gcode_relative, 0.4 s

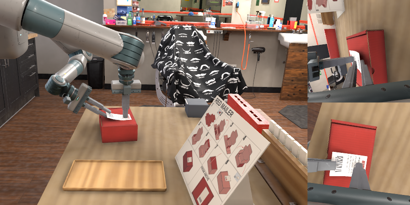R 514 153 91, 0 14 -99, 100 2 0, 0. L 429 152 102, 84 1 -54, -54 0 -84, 13. Base. Camera 346 -1201 594, 21 93 -31, 98 -21 3

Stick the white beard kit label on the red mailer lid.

T2 G91 G1 X-10.6 Y0.6 Z7.2
